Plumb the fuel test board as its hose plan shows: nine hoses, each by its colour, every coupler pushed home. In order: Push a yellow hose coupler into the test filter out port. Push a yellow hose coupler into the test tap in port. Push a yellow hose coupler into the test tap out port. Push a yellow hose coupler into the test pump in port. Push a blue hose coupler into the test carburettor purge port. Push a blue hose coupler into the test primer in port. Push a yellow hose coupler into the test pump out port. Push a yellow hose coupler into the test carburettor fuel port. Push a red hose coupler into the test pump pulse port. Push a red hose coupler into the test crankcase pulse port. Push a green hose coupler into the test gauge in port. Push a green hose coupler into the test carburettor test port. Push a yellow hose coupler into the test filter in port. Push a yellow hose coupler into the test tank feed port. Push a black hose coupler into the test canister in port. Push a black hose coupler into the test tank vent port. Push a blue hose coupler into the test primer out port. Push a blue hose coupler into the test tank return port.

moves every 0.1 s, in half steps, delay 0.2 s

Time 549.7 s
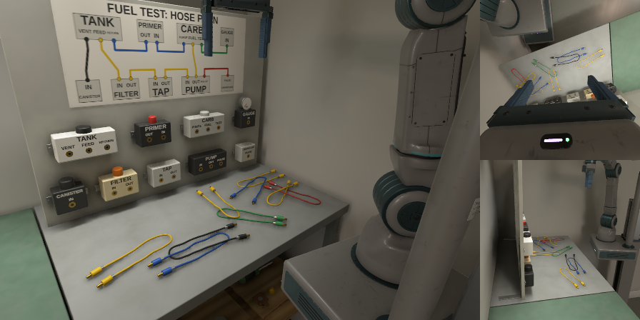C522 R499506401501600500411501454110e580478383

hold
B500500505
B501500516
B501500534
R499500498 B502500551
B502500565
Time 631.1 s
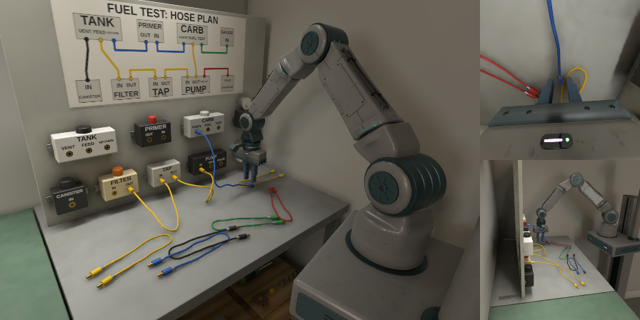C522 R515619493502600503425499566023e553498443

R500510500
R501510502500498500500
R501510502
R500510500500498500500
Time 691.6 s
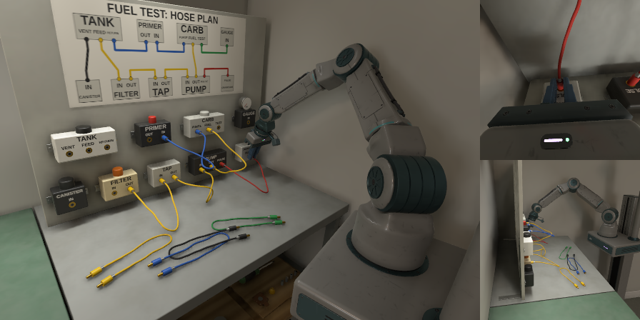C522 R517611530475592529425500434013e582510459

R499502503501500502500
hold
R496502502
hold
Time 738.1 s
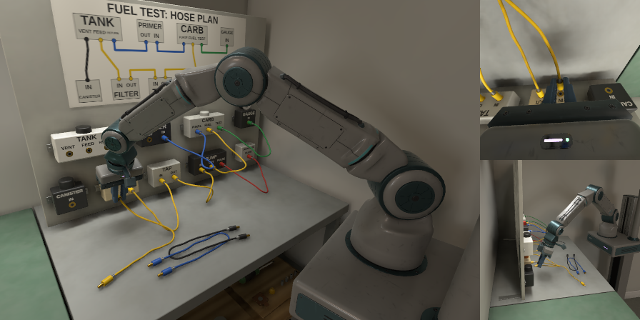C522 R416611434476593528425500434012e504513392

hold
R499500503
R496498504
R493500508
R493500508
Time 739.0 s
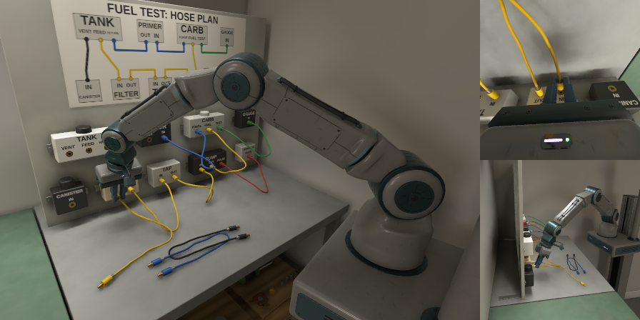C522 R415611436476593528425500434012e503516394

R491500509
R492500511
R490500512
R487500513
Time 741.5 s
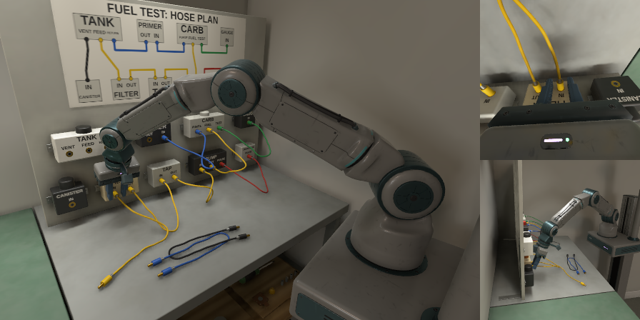C522 R412611439476593527425500434028e502519397

R511482490
R521462478
R531446464
R538444456500498500500
R546454450503486501500
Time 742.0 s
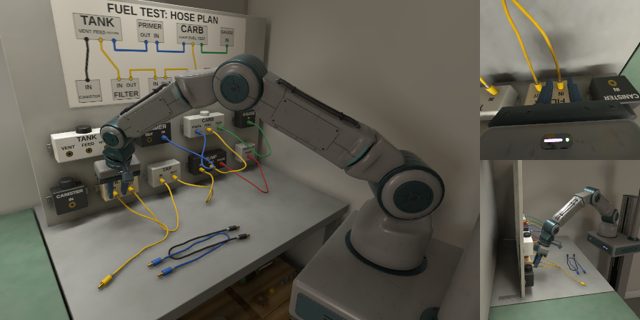C522 R414608437476593527425500434028e504515395

R554466451503472501500
R543490469504454503500
R525510496504442503500
R512524505504434503500
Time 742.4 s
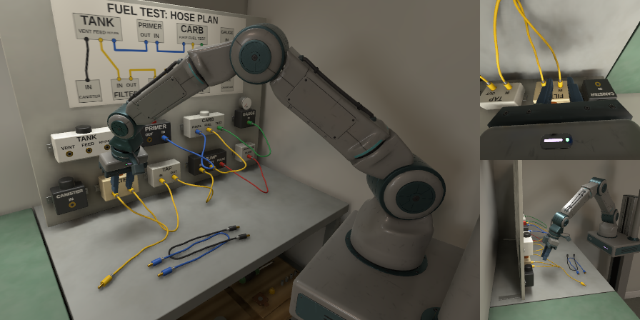C522 R423598427472593526431500427028e512501389

R509522496502432504500
R513514469502432504500
R515510445501434502500
R518506415500432500500
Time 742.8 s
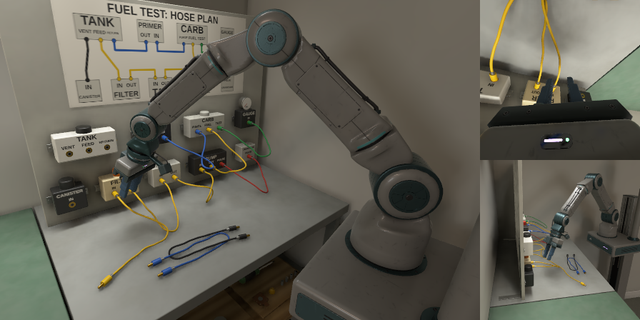C522 R426601426462591514468501405028e519496401

R519502396500432500500
R522500384500432500500
R521504382499432498500
R519514390498432496500
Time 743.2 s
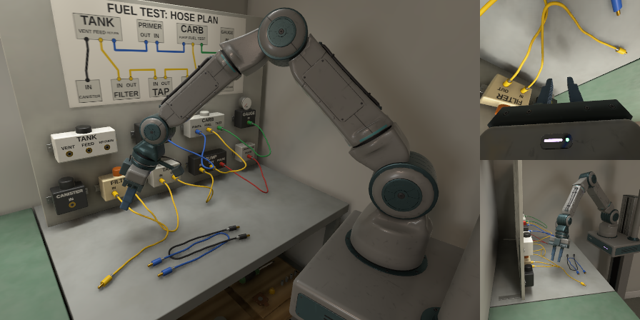C522 R430603411459591495514501401028e525495411

R513524406500432496500
R509538428501434497500
R506552445503434496500
R503560462503434496500
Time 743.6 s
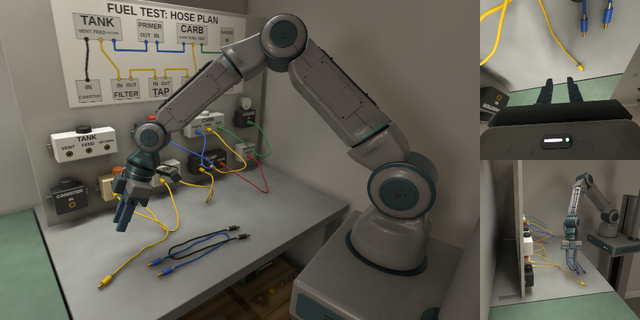C522 R434605389467591477558501418028e524499417

R501562470503436496500
R498554470504454498500
R495544464502472499500
R496524470
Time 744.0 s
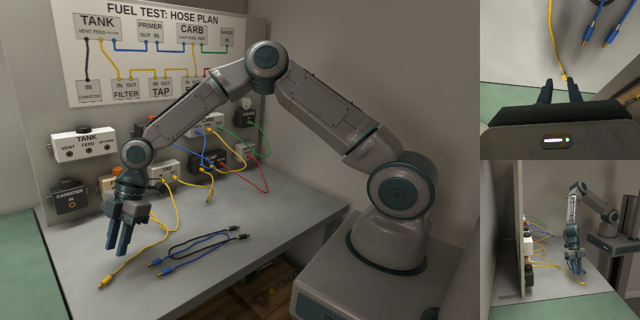C522 R435615380482592467588500452028e516513423

R498510487500496500500
hold
R501500502
hold
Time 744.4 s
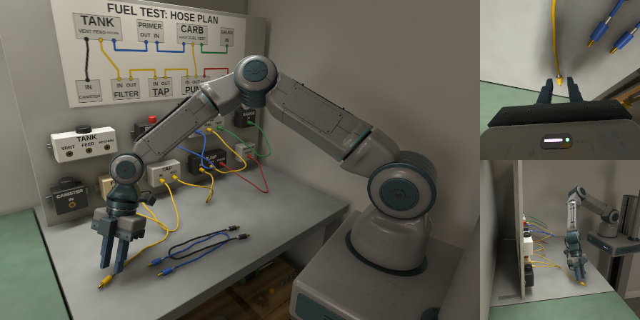C522 R434621375486593465593500464028e512519421

R500500500
R500500500
R498506496
R496514491
R494518487
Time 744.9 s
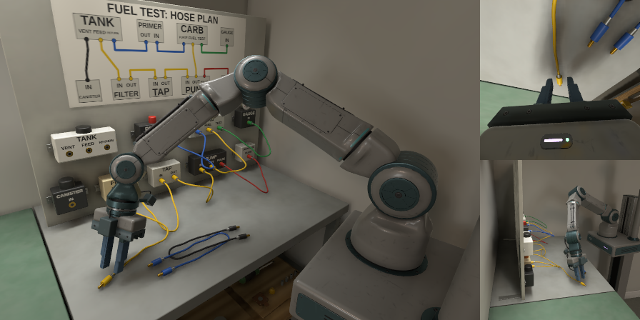C522 R434622375486593465593500464028e512519421

R492518488
R494516492
R498514496
R500512500
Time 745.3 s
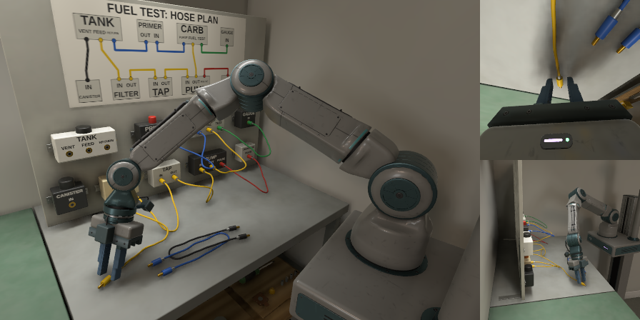C522 R433625373486593465593500464028e510521420

R501508502
hold
hold
R500500500500500500472
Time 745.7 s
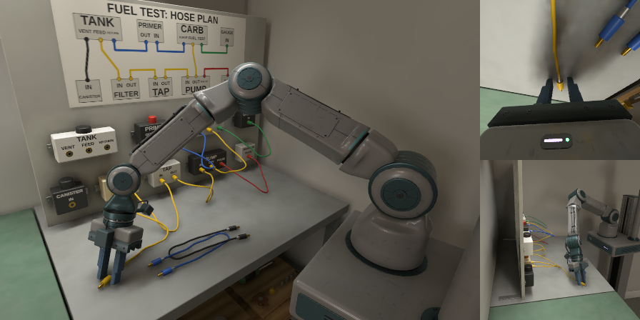C522 R432627373486593465593500464028e509523420

hold
hold
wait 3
R501472502
R499442498500502500500
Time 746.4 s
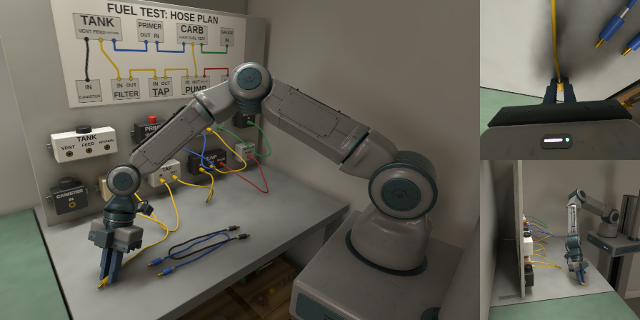C522 R432627373486593465593500464012e509523420

R488416490499514498500
R474410479497528495500
R455408469495546494500
R446408464494560492500
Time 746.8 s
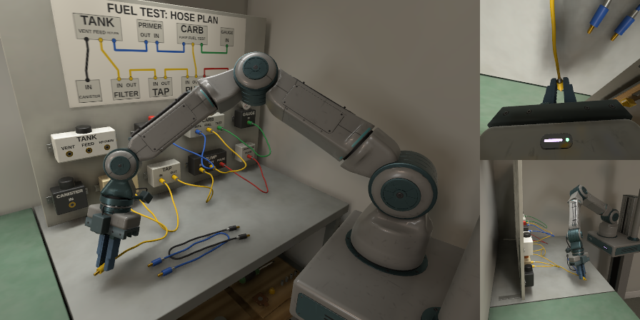C522 R431616372485593466591499458012e511517419

R449408479494568492500
R455408500493570495500
R467408532491570496500
R476406555491570496500
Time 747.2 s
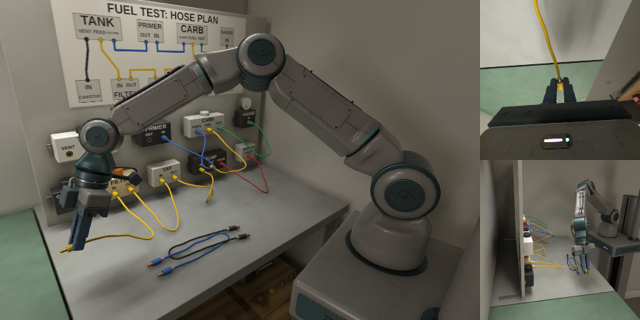C522 R421597367477593470566493425012e512508407

R485404577489570496500
R489408586490570498500
R490420597490570498500e534466501
R488434596490568498500
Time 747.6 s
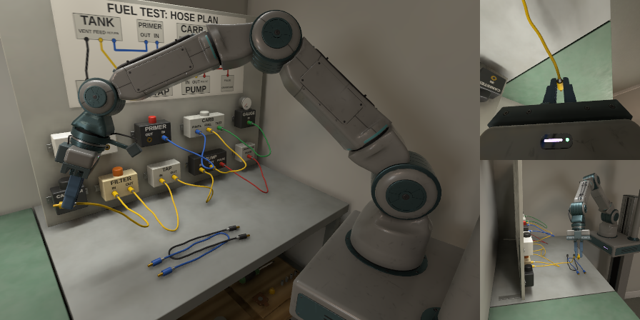C522 R416579378467592478523486404012e518498402

R484456598491568500500
R482472598492568502500
R480492602493570504500
R479504605493570504500
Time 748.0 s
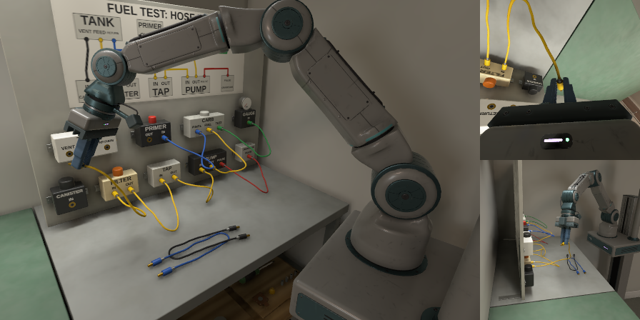C522 R414567398460591490476479405012e523493402

R477514601494566505500
R477518592496560504500
R479528569497540504500
R481534543499520503500
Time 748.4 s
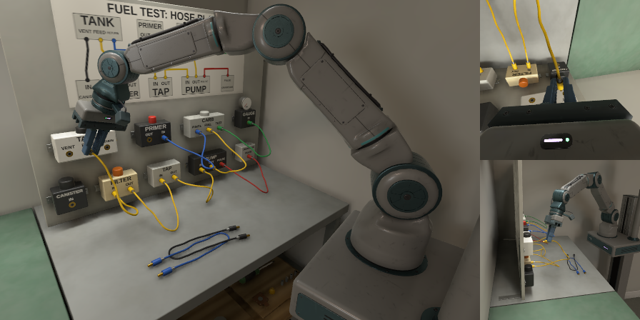C522 R409568418456590506437474427012e520495401

R488526521
hold
hold
R502500499
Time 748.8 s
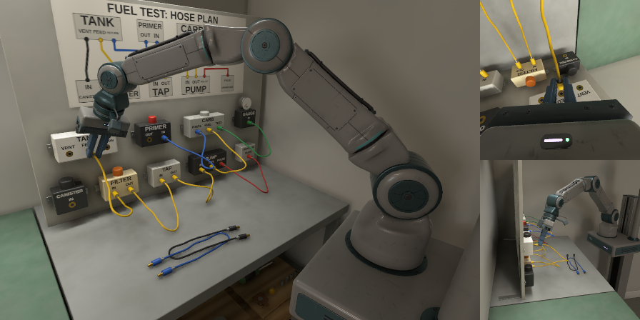C522 R406574426456589511428472437012e516500402

hold
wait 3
R499498503
R494498505
R493498508
